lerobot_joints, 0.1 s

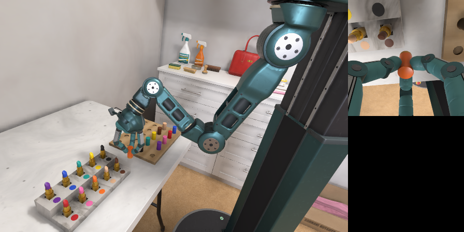R joints 17 14 117 24 -97 151, 467 -72 114, 0 0 -100, -92 -39 0, 14, tips 0 -16 151, 13 7 151, -13 7 151. Torso joints 632. Base. Camera 422 490 551, -15 -88 -46, -99 11 12
{"j1.pos": 16.9, "j2.pos": 13.6, "j3.pos": 116.6, "j4.pos": 24.2, "j5.pos": -96.9, "j6.pos": 150.5, "grip.pos": 9, "thumb_x.pos": 0.0, "thumb_y.pos": -15.8, "thumb_z.pos": 150.9, "index_x.pos": 12.9, "index_y.pos": 7.4, "index_z.pos": 151.3, "middle_x.pos": -12.8, "middle_y.pos": 7.4, "middle_z.pos": 151.2, "t1.pos": 631.5, "forward.pos": 0.0, "left.pos": 0.0, "turn_left.pos": 0.0}

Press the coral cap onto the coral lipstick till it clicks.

{"j1.pos": 9.5, "j2.pos": 18.9, "j3.pos": 111.3, "j4.pos": 20.1, "j5.pos": -94.4, "j6.pos": 155.8, "grip.pos": 9, "thumb_x.pos": 0.0, "thumb_y.pos": 7.2, "thumb_z.pos": 136.7, "index_x.pos": -16.4, "index_y.pos": -9.2, "index_z.pos": 127.9, "middle_x.pos": 16.6, "middle_y.pos": -9.3, "middle_z.pos": 127.8, "t1.pos": 631.6, "forward.pos": 0.1, "left.pos": 0.0, "turn_left.pos": 0.0}
